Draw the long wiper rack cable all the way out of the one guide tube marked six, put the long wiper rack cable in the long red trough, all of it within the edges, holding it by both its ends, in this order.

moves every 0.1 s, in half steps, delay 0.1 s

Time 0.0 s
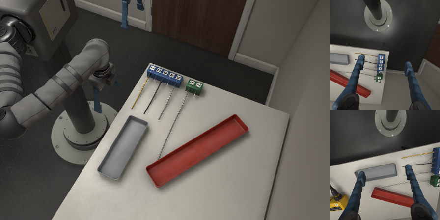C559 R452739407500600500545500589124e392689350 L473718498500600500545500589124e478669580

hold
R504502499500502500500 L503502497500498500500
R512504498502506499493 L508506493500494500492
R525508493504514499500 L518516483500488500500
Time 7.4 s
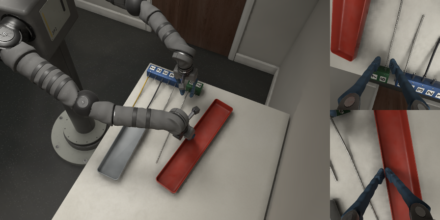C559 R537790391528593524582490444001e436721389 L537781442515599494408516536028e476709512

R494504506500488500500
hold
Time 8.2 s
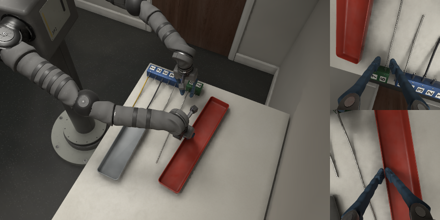C559 R536790392527593525585490448001e436721389 L537781442515599494408516536028e476709512

R500502500
hold
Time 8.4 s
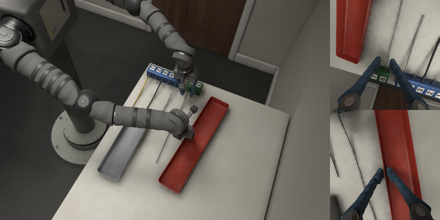C559 R536790392527593525585490448027e436721389 L537781442515599494408516536028e476709512

hold
R499496498
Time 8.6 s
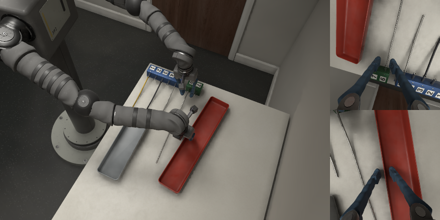C559 R536790392527593525585490448027e436721389 L537781442515599494408516536028e476709512

R497490497
R491478493
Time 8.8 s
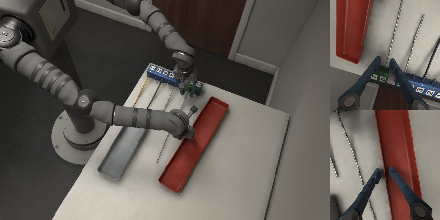C559 R536790392527593525585490448027e436721389 L537781442515599494408516536028e476709512

R485466488e483496474
R476456479497498503500e477492465
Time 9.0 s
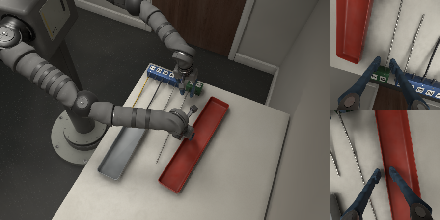C559 R535787391527593525585489448027e435721386 L537781442515599494408516536028e476709512

R462456471492496507500
R446464459487492513500
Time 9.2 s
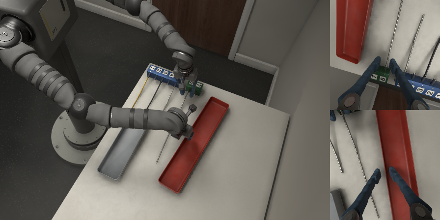C559 R532783389526594524585490449027e432720383 L537781442514599494408516536028e476709512

R432478450482490517500
R421490443479488520500
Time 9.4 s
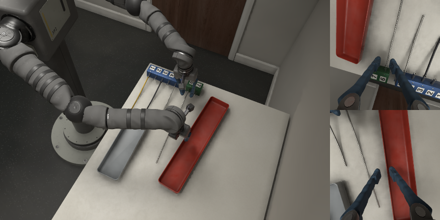C559 R527781385521596520587491452027e430718379 L537781442514599494408516536028e476709512

R415496438478488522500
R416502440478488522500
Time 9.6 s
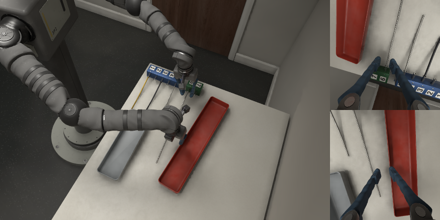C559 R522780381517597515589492454027e428717377 L537781442514599494408516536028e476709512

R422514445478488522500
R433524453481490519500
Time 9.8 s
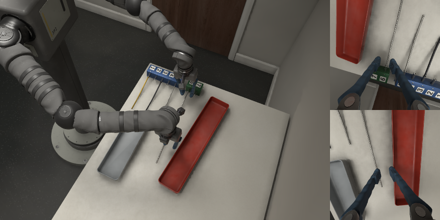C559 R513781375509599508591495459027e424714371 L537781442514599494408516536028e476709512

R449532463486492515500
R463534473489494512500
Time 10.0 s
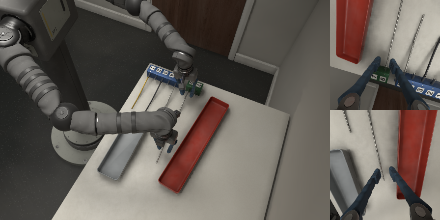C559 R508783371504600503592498461027e422714370 L537781442514599494408516536028e476709512

R478530484
R489520491
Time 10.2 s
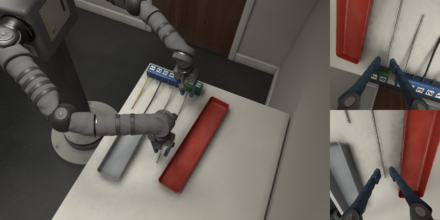C559 R506786369501600501593499463027e422715369 L537781442514599494408516536028e476709512

R494510496499498503500
hold
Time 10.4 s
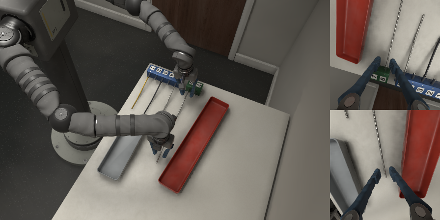C559 R505788369500600500593500463027e421715369 L537781442515599494408516536028e476709512

hold
hold
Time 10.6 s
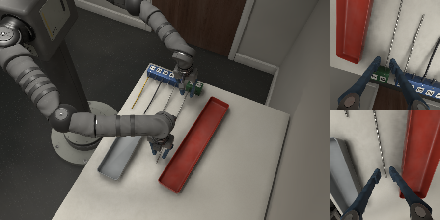C559 R505788369500600500593500464027e422715370 L537781442515599494408516536028e476709512

hold
R500504500
R500510500
R500514500
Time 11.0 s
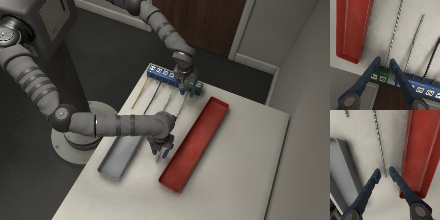C559 R505788369500600500593500464027e422715370 L537781442515599494408516536028e476709512

R500514500
R500514500
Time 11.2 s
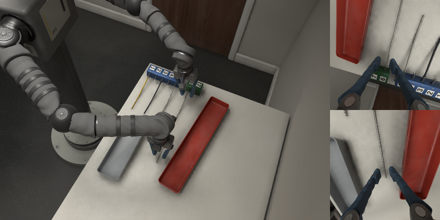C559 R505789369500600500593500464027e422716370 L537781442515599494408516536028e476709512

R499516498
R500516500
